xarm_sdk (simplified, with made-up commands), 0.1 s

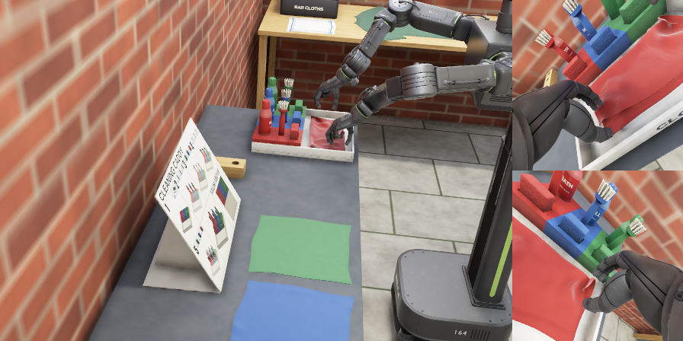R 595 -101 87, 0 0 -100, 100 0 0, 40, tips 13 13 105, 20 65 105, 5 66 105, -8 34 55, -18 33 50. L 541 99 44, 1 0 -100, -100 0 -1, 40, tips 13 -13 105, 20 -65 105, 6 -65 105, -8 -33 55, -18 -33 50. Base. Camera 634 1998 996, 9 -86 -50, -99 -13 4
right.set_servo_cartesian([595.5, -100.6, 86.9, -179.9, 0.2, 89.8])
right.set_gripper_position(424)
right.move_thumb(12.7, 12.8, 104.8)
right.move_index(19.6, 65.5, 105.1)
right.move_middle(5.3, 65.7, 105.4)
right.move_ring(-8.3, 33.9, 55.5)
right.move_little(-17.9, 32.9, 50.1)
left.set_servo_cartesian([540.5, 98.9, 44.2, -179.4, 0.1, -90.3])
left.set_gripper_position(420)
left.move_thumb(12.7, -13.0, 104.5)
left.move_index(19.9, -65.5, 105.1)
left.move_middle(5.7, -65.3, 105.2)
left.move_ring(-7.9, -33.4, 55.3)
left.move_little(-17.6, -32.8, 50.1)
base.move(0.0, 0.0, 0.0)

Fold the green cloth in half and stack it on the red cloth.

right.set_servo_cartesian([595.6, -100.7, 86.9, -179.9, 0.3, 89.8])
right.set_gripper_position(422)
right.move_thumb(12.8, 12.8, 104.8)
right.move_middle(5.2, 65.7, 105.4)
right.move_ring(-8.7, 33.8, 55.8)
right.move_little(-17.2, 32.5, 50.2)
left.set_servo_cartesian([556.3, 98.8, 65.5, -180.1, 0.3, -89.9])
left.set_gripper_position(423)
left.move_thumb(12.8, -12.6, 104.2)
left.move_index(19.8, -65.2, 104.9)
left.move_middle(5.7, -65.4, 105.2)
left.move_little(-17.4, -32.8, 50.2)
base.move(0.0, 0.1, 0.0)
